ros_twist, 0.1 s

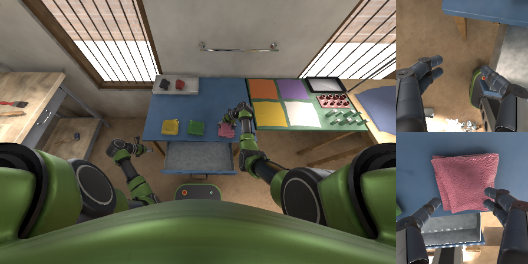R 582 -213 827, -1 -1 -100, -4 -100 1, 74, tips 0 -46 145, 12 45 146, -12 45 146. L 384 363 852, 25 10 -96, 6 -99 -9, 65, tips 0 42 145, 12 -40 146, -12 -40 146. Base. Head 0 63. Camera 97 0 1705, 45 0 -89, 0 -100 0

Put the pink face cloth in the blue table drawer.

right_twist: {linear: {x: 0.004, y: -0.006, z: -0.006}, angular: {x: 0.00, y: 0.00, z: 0.00}}
right_gripper: {position: 0.075}
right_thumb: {thumb_x: 0.000, thumb_y: 0.000, thumb_z: 0.000}
right_index: {index_x: 0.000, index_y: 0.000, index_z: 0.000}
right_middle: {middle_x: 0.000, middle_y: 0.000, middle_z: 0.000}
left_twist: {linear: {x: 0.000, y: 0.000, z: 0.000}, angular: {x: 0.00, y: 0.00, z: 0.00}}
left_gripper: {position: 0.065}
left_thumb: {thumb_x: 0.000, thumb_y: 0.000, thumb_z: 0.000}
left_index: {index_x: 0.000, index_y: 0.000, index_z: 0.000}
left_middle: {middle_x: 0.000, middle_y: 0.000, middle_z: 0.000}
cmd_vel: {linear: {x: 0.000, y: 0.000}, angular: {z: 0.00}}
head: {pan: 0.00, tilt: 0.00}
